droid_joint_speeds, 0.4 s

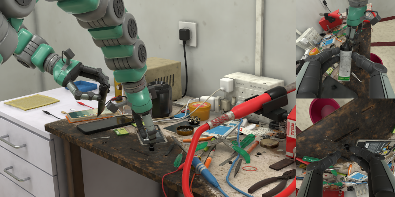R joints -14 18 -6 17 0 14 -37, 762 26 48, 30 1 -96, 45 88 15, 21, tips 0 -19 146, 12 19 147, -12 18 147. L joints 13 17 11 20 55 23 -65, 743 193 145, 35 -82 -45, -90 -17 -40, 25, tips 0 21 145, 12 -20 146, -12 -21 146. Camera -94 -848 505, 67 69 -28, 70 -71 -4

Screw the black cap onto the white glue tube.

[-0.03, 0.07, 0.10, -0.15, 0.08, 0.24, -0.13, 0.84, 0.000, 0.000, 0.000, 0.000, 0.000, 0.000, 0.000, 0.000, 0.000, 0.00, 0.00, 0.00, 0.00, 0.00, 0.00, 0.00, 0.92, 0.000, 0.000, 0.000, 0.000, 0.000, 0.000, 0.000, 0.000, 0.000]
